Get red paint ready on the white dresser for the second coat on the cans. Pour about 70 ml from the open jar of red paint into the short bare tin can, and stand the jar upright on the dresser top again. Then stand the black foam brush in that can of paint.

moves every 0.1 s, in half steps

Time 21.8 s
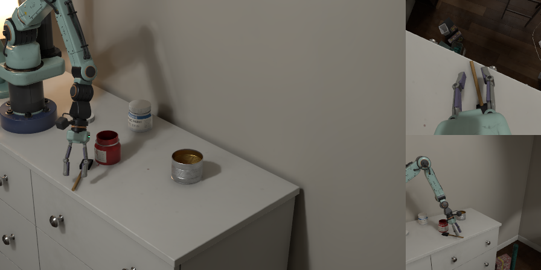C528 R424728619495589454401500511034e411621661

hold
hold
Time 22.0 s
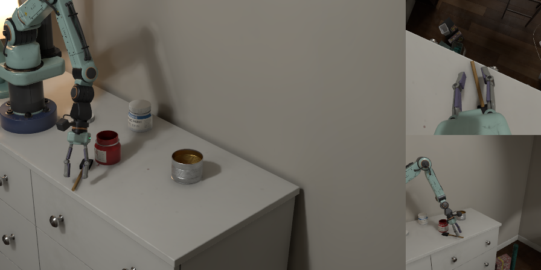C528 R424729618495588454401500511034e411622661

hold
R500504500
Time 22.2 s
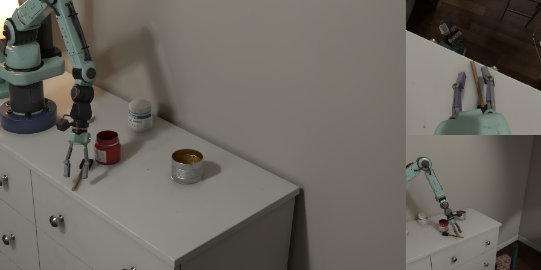C528 R424729618495588454401500511034e411622661

R500508500
R500516500
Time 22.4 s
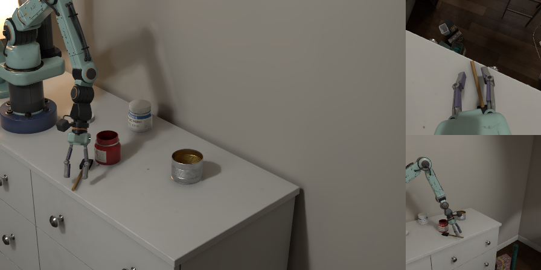C528 R424729618495588454401500511034e411622660

R500520500
R500520500499502499500
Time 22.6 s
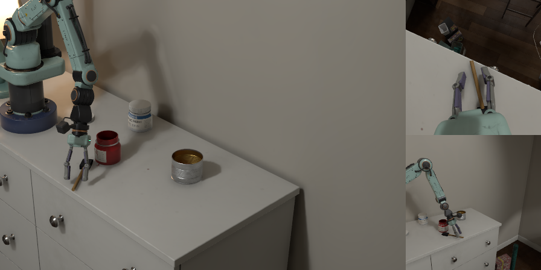C528 R424731618495588454401500511034e412624660

R500516500
hold
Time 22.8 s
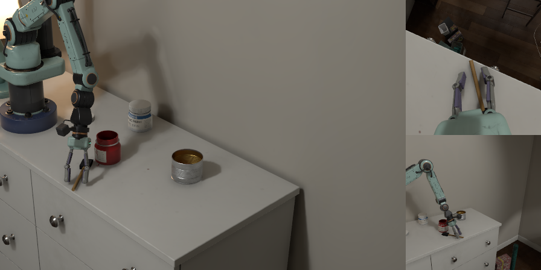C528 R424733618495588453401500512034e413625659

hold
hold
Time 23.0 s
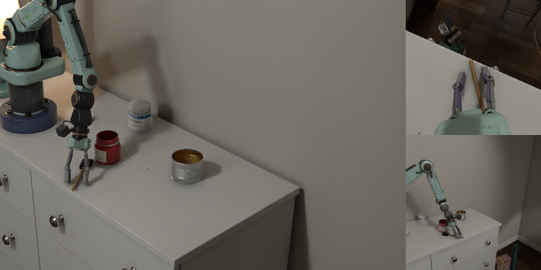C528 R424733618495588453401501512034e413625659

R501500499500500500466
hold
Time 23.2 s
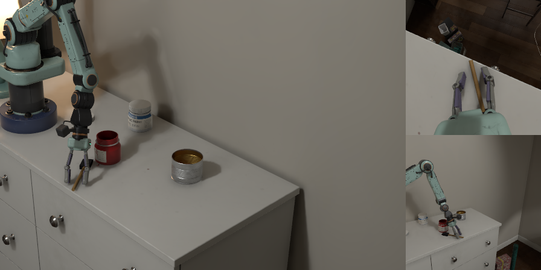C528 R424733618495588453401501512033e413625659

hold
hold
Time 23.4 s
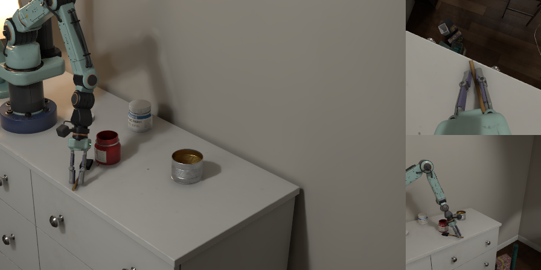C528 R424733618495588453401501512008e413626659

hold
hold
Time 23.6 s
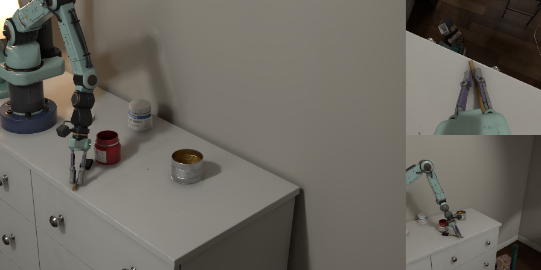C528 R424733618495588453401501512008e413626659

hold
hold
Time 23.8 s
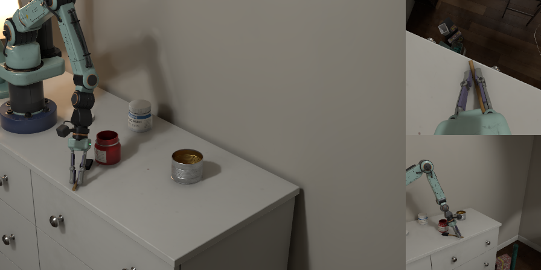C528 R424733618495588453401501512008e413626659

hold
R500492494
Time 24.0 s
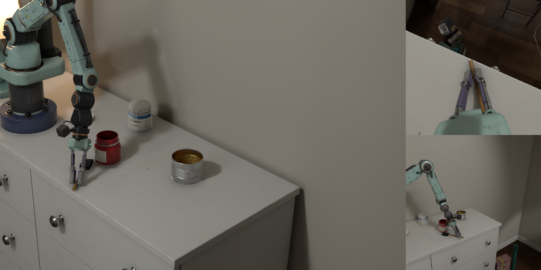C528 R424733618495588453401501512008e413626659

R504482487500498500500
R513464473496494499500
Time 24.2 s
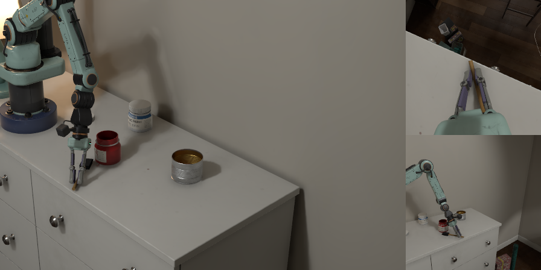C528 R425732617495588453401500512008e412625659

R523448460493490496500
R538434451489484494500
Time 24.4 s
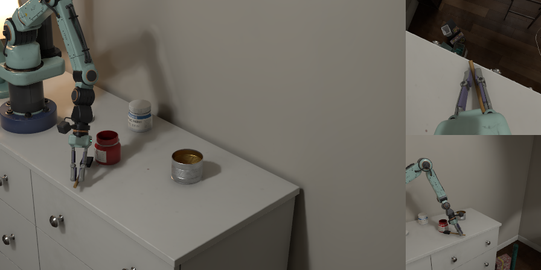C528 R426728615497587452400501509008e411623660

R557424446486480492500
R575422451482474490500
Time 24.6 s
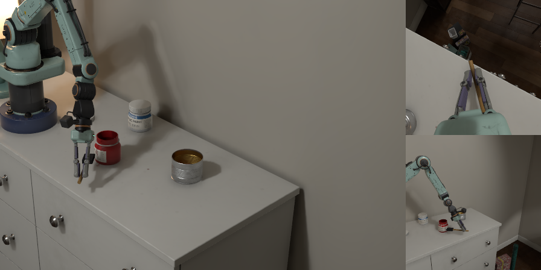C528 R430722610502586448400504503008e410620662

R589426456479472487500
R599432463477472489500e504492513
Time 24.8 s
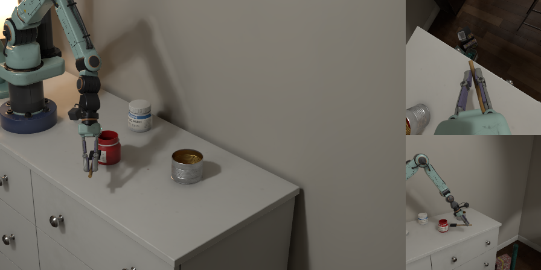C528 R436717607507583445400506497008e409618663

R606440470476472490500
R612444479473474490500
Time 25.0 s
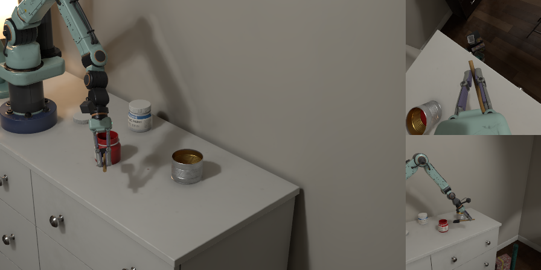C528 R447710603516578439401510486008e410618664

R615450485473474490500
R619456492472476491500
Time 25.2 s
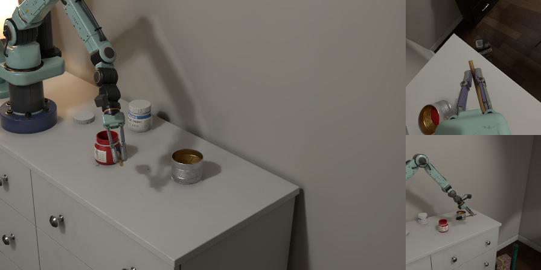C528 R457705602524572435403511477008e413619666

R619460497472476491500
R620464504470476493500
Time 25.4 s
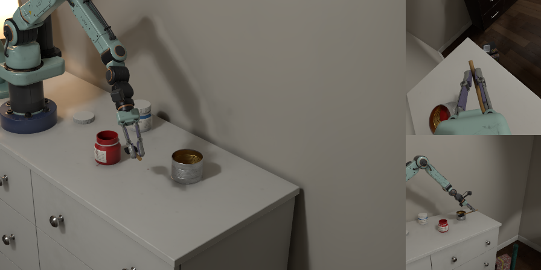C528 R467701601530566431405511469008e417621667

R620468510470476493500
R622472520469478494500
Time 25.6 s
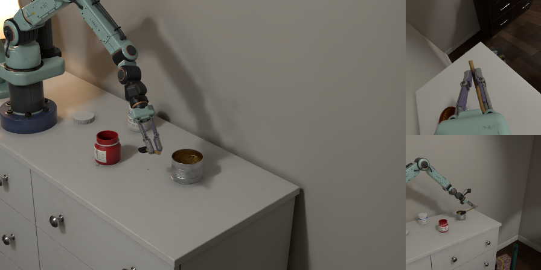C528 R475699602535561429407510464008e421624669

R617476530469480494500
R610484542469482494500e551546528
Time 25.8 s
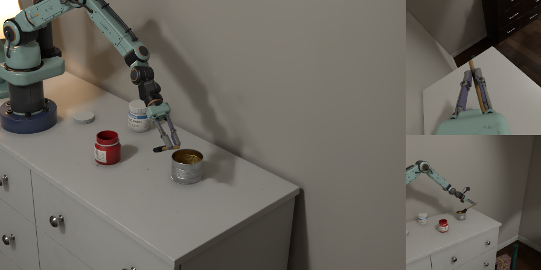C528 R488696604542551425411508455008e426627671

R598490552469482494500
R578498555472486494500
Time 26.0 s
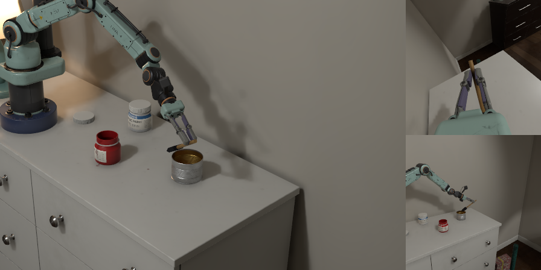C528 R495695607546546424413506451008e430631674

R557502554476488496500
R534504542483492497500
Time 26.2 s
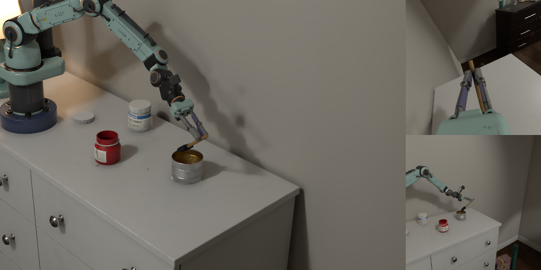C528 R503695613550537422416502447008e433635677

R518504530
R507502516496498499500
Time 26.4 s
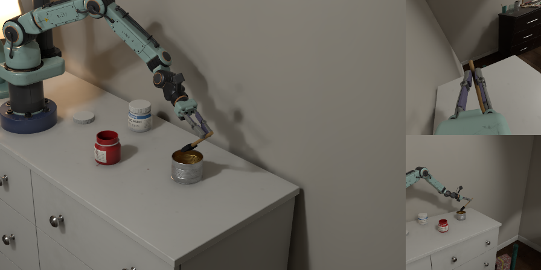C528 R505696616552533422417500445008e435636679

hold
hold
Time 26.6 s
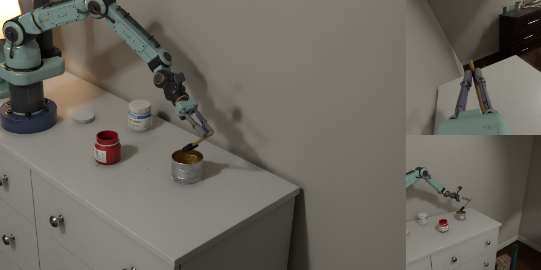C528 R505696617553533422417500445008e435636679

hold
R497508500
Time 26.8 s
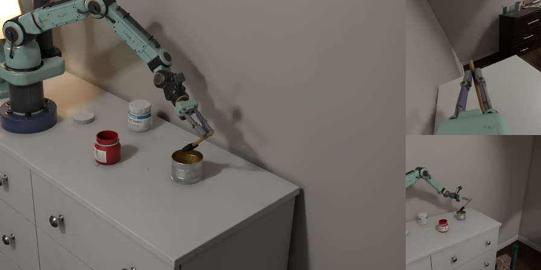C528 R505696617553533422417501444008e435636679

R496518504
R493534507
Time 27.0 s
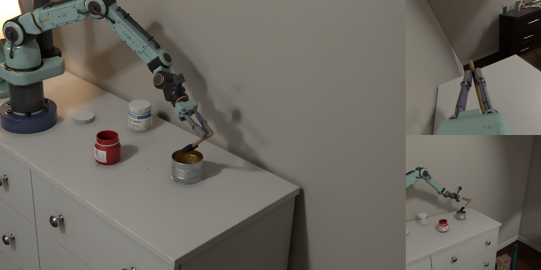C528 R505696617553533422417501445008e435636679

R492548511
R489560514
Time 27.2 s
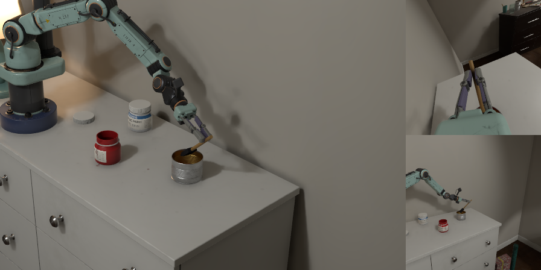C528 R504701618552533421417501445008e436638679

R489566517
R490558516e511536497
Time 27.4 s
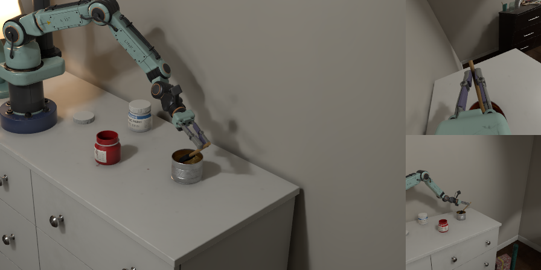C528 R503706620553533422417501445008e438642680

R490546513e507528496
R493530510
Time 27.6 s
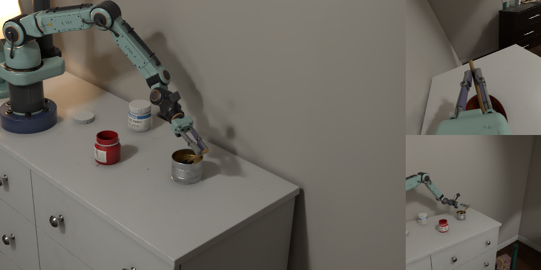C528 R502711621553533421417501445008e438645679

R494520506
hold
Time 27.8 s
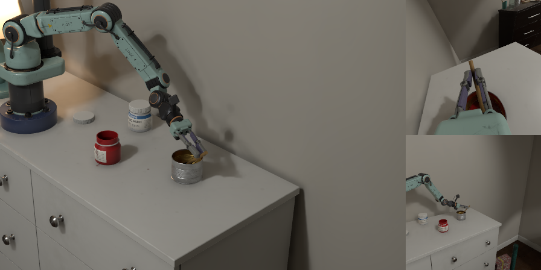C528 R502713621552533421417501445008e439646679

R499504501501500501500
hold
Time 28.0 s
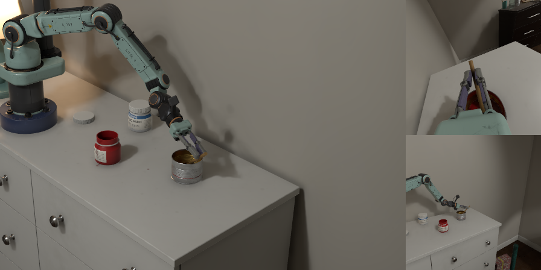C528 R502713622552533421417500445008e439646679

hold
hold
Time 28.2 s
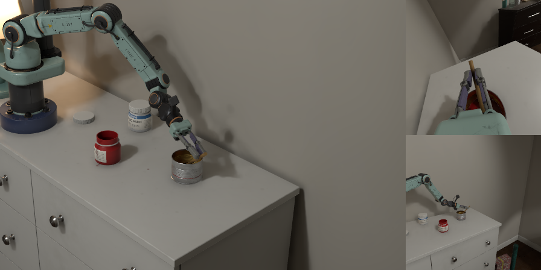C528 R502713622552534422417500445008e439646679

R500498500500500500536
hold
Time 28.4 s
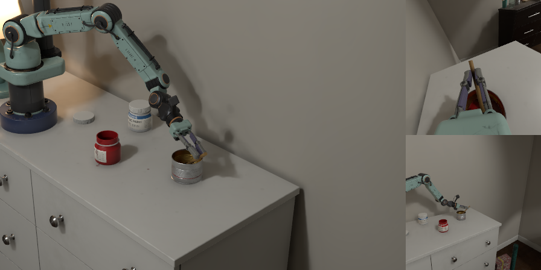C528 R502713622552534422417500445008e439646679

hold
hold
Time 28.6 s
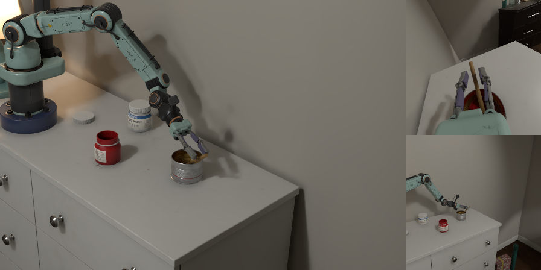C528 R502713622552534422417500445033e439646679

hold
hold
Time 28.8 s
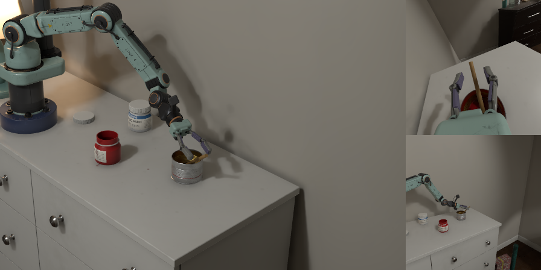C528 R502713622552534422417500445044e439646679

R500498503500500500540
R494494508500500500540
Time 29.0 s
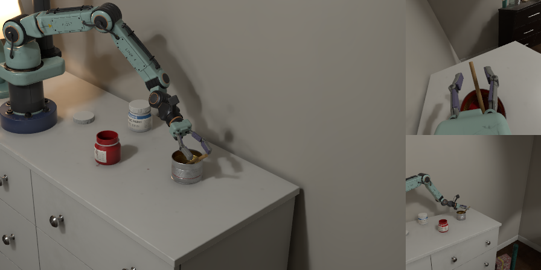C528 R502713622552534422417500445052e439646679

R489482520500500500540
R480468531
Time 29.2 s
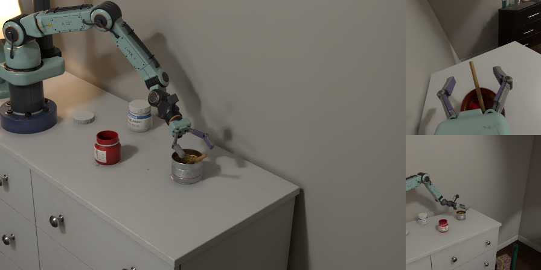C528 R501713622552534422417500445078e438644680

R475450540
R470430544
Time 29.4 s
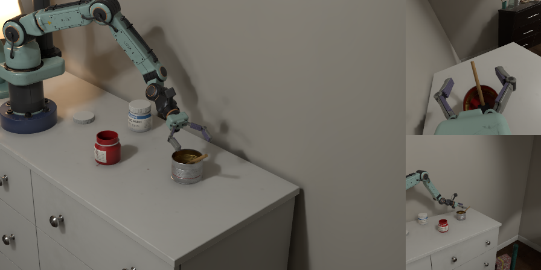C528 R499710625552534422417500445084e437639681

R472416542
R476410538e463422523
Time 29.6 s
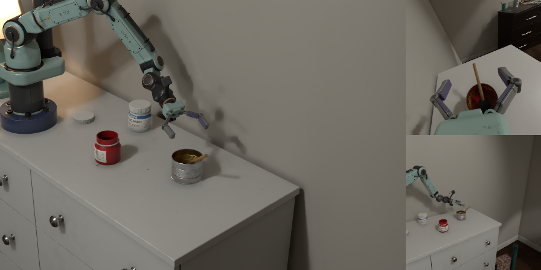C528 R497703629552534422417500444092e435632684

R482422530e465434516
R487440521
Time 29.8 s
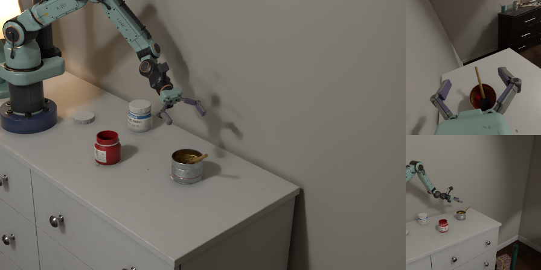C528 R494694633552533422417500445092e431626685

R493464513
R496482504
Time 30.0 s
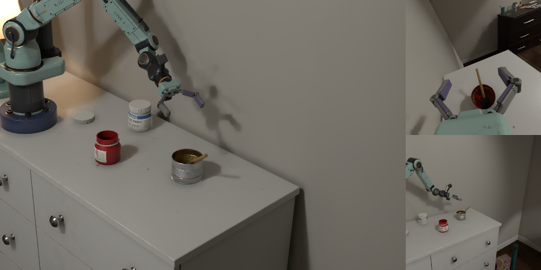C528 R493690635552534422417500445092e429623686

R499494501
hold
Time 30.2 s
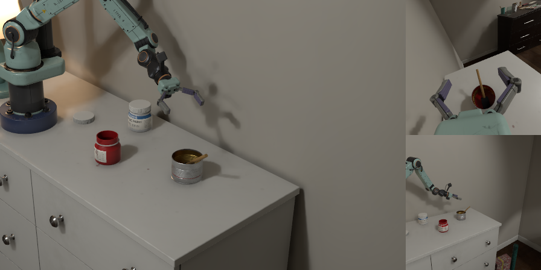C528 R493689635552534422417500445092e429622687

hold
hold
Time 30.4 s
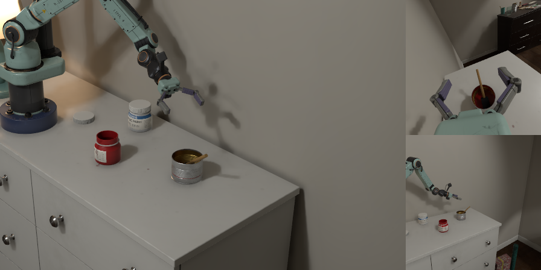C528 R493689635552534422417500445092e429622687

hold
hold
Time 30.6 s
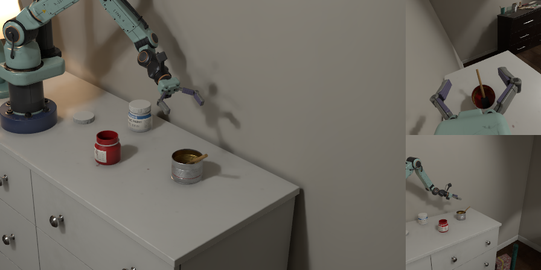C528 R493689635552534422417500445092e429622687

hold
hold
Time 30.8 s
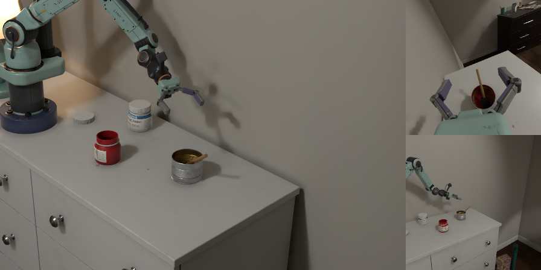C528 R493689635552534422417500445092e429622687

hold
hold
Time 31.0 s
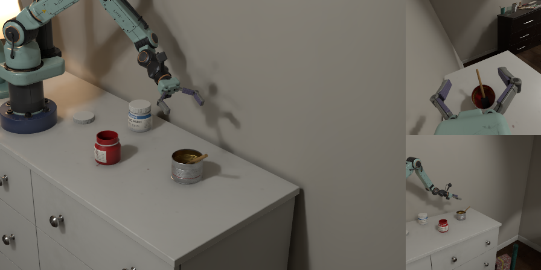C528 R493689635552534422417500445092e429622687

hold
hold
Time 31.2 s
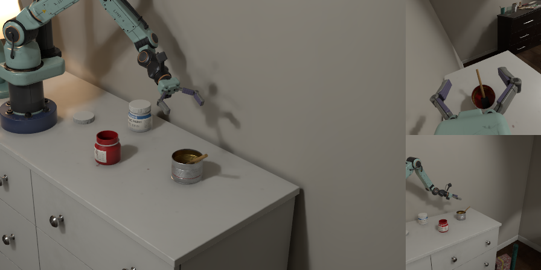C528 R493689635552534422417500445092e429622687

hold
hold
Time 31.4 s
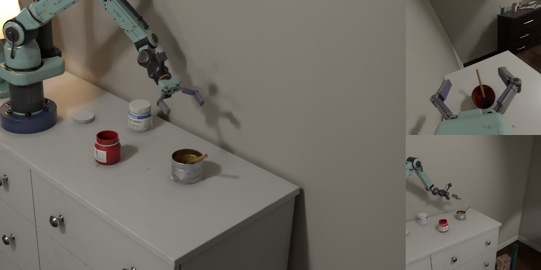C528 R493689635552534422417500445092e429622687

done
